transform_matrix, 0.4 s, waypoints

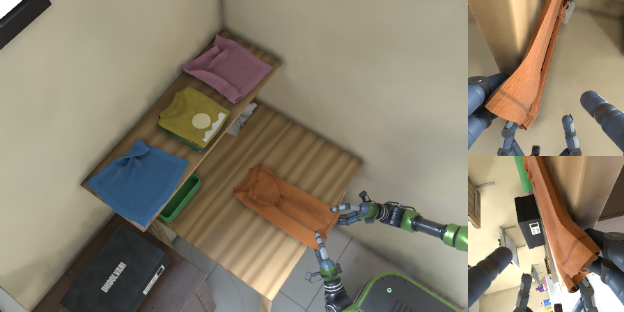R 504 -85 829, 77 62 -14, -18 0 -98, 62, tips 0 -40 146, 12 39 147, -12 39 146. L 503 30 826, 75 -65 -13, 17 0 98, 62, tips 0 41 146, 12 -39 147, -12 -39 147. Base. Camera 413 552 2493, 29 -34 -90, -81 -58 -4
right matrix: 0.610 -0.177 0.773 0.504 -0.785 -0.002 0.619 -0.085 -0.108 -0.984 -0.140 0.829; gripper: 0.062; thumb: 0.000 -0.040 0.146; index: 0.012 0.039 0.147; middle: -0.012 0.039 0.146
left matrix: 0.641 0.173 0.748 0.503 0.759 -0.001 -0.651 0.030 -0.112 0.985 -0.132 0.826; gripper: 0.062; thumb: 0.000 0.041 0.146; index: 0.012 -0.039 0.147; middle: -0.012 -0.039 0.147
base: 0.000 0.000 0.000

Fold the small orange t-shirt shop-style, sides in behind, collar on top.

right matrix: 0.610 -0.177 0.773 0.502 -0.785 -0.003 0.619 -0.085 -0.107 -0.984 -0.141 0.823; gripper: 0.047; thumb: 0.000 -0.032 0.146; index: 0.012 0.032 0.147; middle: -0.012 0.031 0.147
left matrix: 0.642 0.173 0.747 0.502 0.759 0.000 -0.651 0.030 -0.112 0.985 -0.132 0.821; gripper: 0.048; thumb: 0.000 0.033 0.146; index: 0.012 -0.031 0.147; middle: -0.012 -0.031 0.147
